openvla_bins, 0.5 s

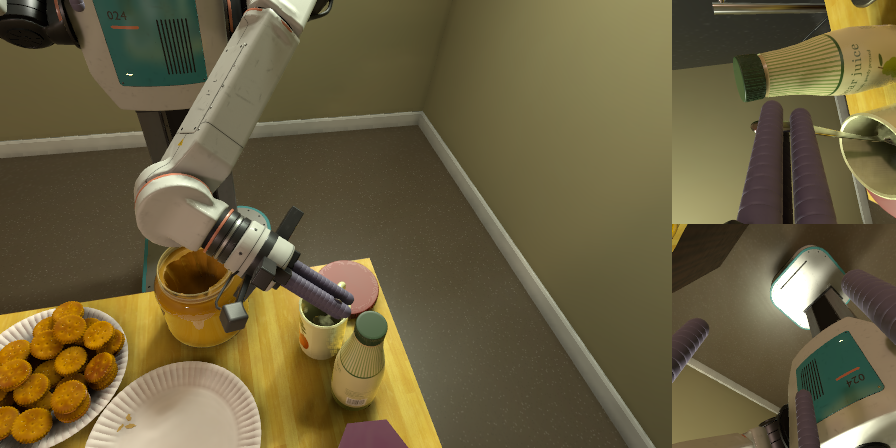R -400 -340 591, -8 67 74, -97 13 -22, 116. L 7 108 536, 82 54 19, -54 63 56, 9. Camera 649, 8 -67 -73

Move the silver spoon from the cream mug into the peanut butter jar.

128 128 128 128 128 128 255 124 59 80 92 142 116 0
